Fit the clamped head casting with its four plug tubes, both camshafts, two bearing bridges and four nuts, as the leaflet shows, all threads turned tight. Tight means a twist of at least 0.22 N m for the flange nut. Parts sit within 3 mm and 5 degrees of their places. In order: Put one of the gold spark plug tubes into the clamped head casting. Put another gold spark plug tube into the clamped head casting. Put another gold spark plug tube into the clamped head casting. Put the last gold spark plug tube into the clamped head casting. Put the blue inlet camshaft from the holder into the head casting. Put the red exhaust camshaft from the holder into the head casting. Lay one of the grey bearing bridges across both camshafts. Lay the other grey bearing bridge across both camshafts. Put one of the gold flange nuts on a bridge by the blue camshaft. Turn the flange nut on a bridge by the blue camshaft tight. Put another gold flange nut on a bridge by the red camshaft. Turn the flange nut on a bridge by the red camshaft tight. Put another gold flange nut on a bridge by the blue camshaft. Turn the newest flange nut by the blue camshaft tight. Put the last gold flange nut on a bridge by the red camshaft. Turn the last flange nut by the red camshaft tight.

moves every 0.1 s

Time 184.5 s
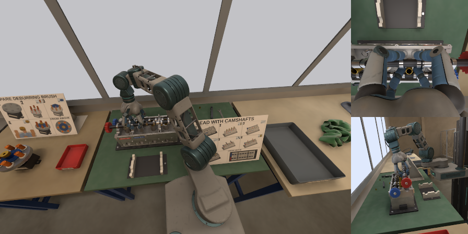C550 R444638350503598479422515561037t500472654i528500655m500528655r472500655e498563326 E494549

R502502499499500502500i464501477m502464477r536501477
R503506500i464501477m502464477r536501477
R504509500i464501477m502464477r536501477
R502510500500500501500i464501477m502464477r536501477
R501511499i464501477m502463477r536502477
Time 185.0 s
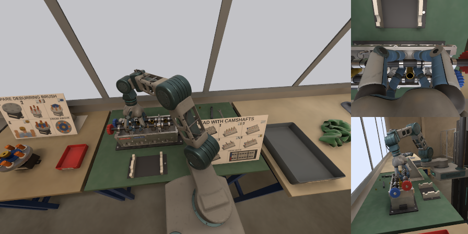C550 R444644350501597478422515560037t500472654i528500655m500528655r472500655e500563327 E494549

R501510500501500501500i464502477m502463477r536502477
R501510500i464502477m502463477r536502477
R501509499i464502477m502463476r536502477
R500506499i464502477m502463476r536502477
R500503500i464502477m502464477r536502477
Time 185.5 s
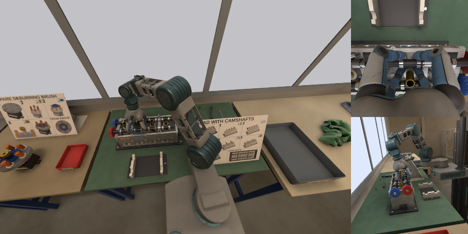C550 R444651350501598478422514561037t500472654i528500655m500528655r472500655e500565327 E494549

R501501500i464502477m502464477r536502477
R501500500t500519492i464502478m502464477r536502477
Ri464502478m502464477r536502477
Ri464502478m502463477r536502477
Ri464502478m502463477r536502477
R501499499500501500500t500518492i464502478m502463477r536502477
Ri464502478m502463477r536502477
Ri464502478m502463477r536502477
R501502499t500511495i477501488m501476488r524501488
Rt500502499i496500498m500496498r504500498
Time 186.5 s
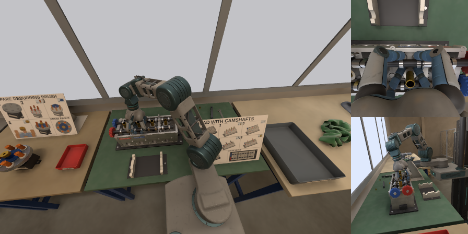C550 R444652350500598478421514560037t500472654i528500655m500529655r472500655e500565328 E494549

R501501499t500498500i502500500m500502500r498500500
R501500499t500496501i504500501m500503500r497500500
R501499499t500495501i505500501m500503500r497500500
R501498499t500495501
Rt500494501i506500501m500502499r499500499
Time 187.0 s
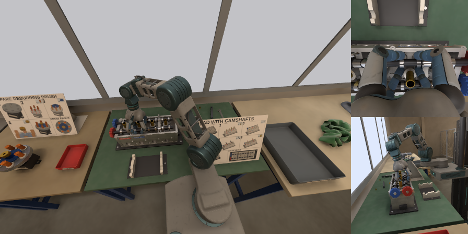C550 R444651350500598478422514561043t500471654i529500654m500533656r467500656e500565328 E494549

R501499499t500494501i506500501r499500499
R501496499t500493501i507500501
R501488501t500493502
R500481504t500498501i503500500m500498499
R500479505m500499500r499500501
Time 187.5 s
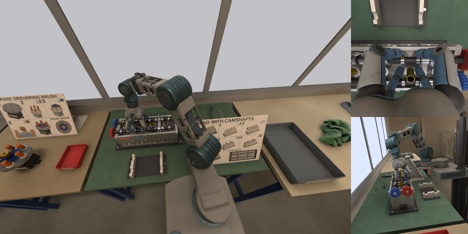C550 R444648351500598478422514561052t500464655i535500655m500535656r466500655e500564328 E494549

R500481504t500500501i501500501m500502501r497500501
R500486503t500498502i503500502m500503502r496500502
R500491502t500497501m500504501
Rt500497501m500503501r497500501
Ri501500501
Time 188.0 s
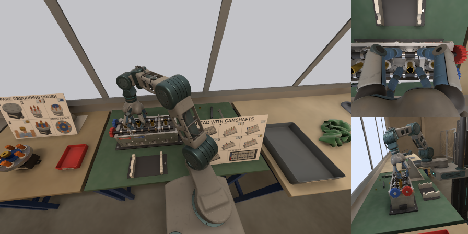C550 R444640352500598478422514561056t500462657i538500657m500538657r462500657e499563328 E494549

hold
Ri501500500
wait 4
R499500501
hold
hold
hold
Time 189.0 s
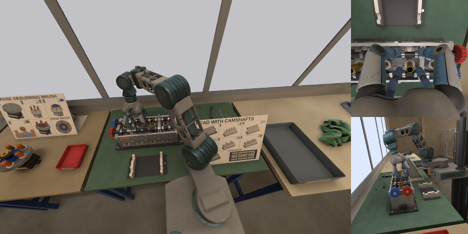C550 R444640353500598478422514561059t500461657i539500657m500539657r461500657e499563328 E494549

R498492499502500501500t500505500i496500500m500496500r504500500
R493486497505500502500
R484484494510500503500i496500500m500496500r504500500
R475485492512501504500t500505500i496500500m500496500r504500500
R465488491510501504500i496500500m500496500r504500500
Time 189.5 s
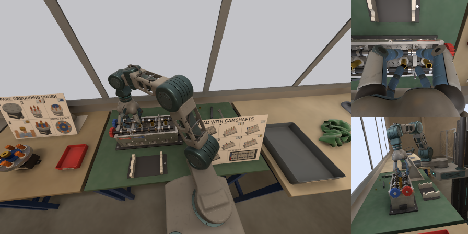C550 R439635351497599488422505562050t500466657i536500657m500535657r465500657e500561321 E494549

R457492491508500503500i496500500m500496500r504500500
R453497492506500501500t500502499i497500499m500496499r503500499
R453500492505500500500t500509496i486500495m500486495r514500495
R458503494503500499500t500503499i496500499m500496499r504500499
R465505496501500497500t500507498i489500496m500489496r511500496
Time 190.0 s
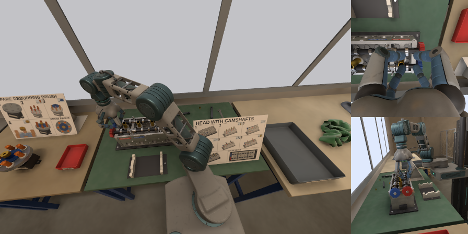C550 R414632347495600499422496562030t500475655i525500654m500524655r475500655e483566317 E494549

R473506498501500497500t500495503i506500503m500506503r494500503
R479506498501500497500t500495502
R488506499500500498500m500508503
R494506500500500499500
hold
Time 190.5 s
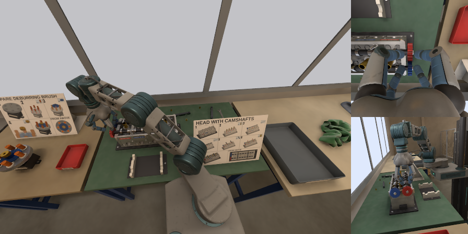C550 R405636346500600499422501563041t500470657i530500657m500530657r470500657e470574316 E494549

hold
hold
R500500500
hold
hold
R500509500e500504502
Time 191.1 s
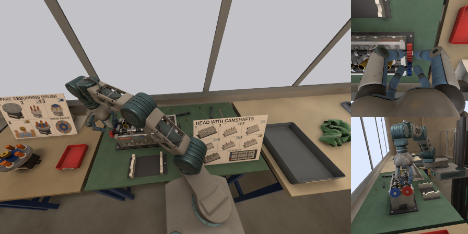C550 R404636346500600500422500562042t500469657i530500657m500530657r470500657e470574316 E494549

R499518500e500506503
R500521500e500505502
R500518500t500501500e500503501
R501513500t500503499i495500498m500495498r505500498e500502502
R500508500t500503500i497500500m500497500r503500500e500501501
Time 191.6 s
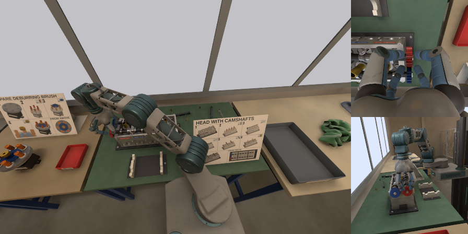C550 R404645346500600500422500562040t500470657i530500657m500530657r470500657e470576317 E494549

R500504500t500503499i495500498m500495498r505500498e501500500
Rt500501501i500500501m500500501r500500501e500500500
Rt500502499i496500499m500496499r504500499
R501500500t500503500i498500501m500498501r502500501
Rt500504500i497500501m500497501r503500501
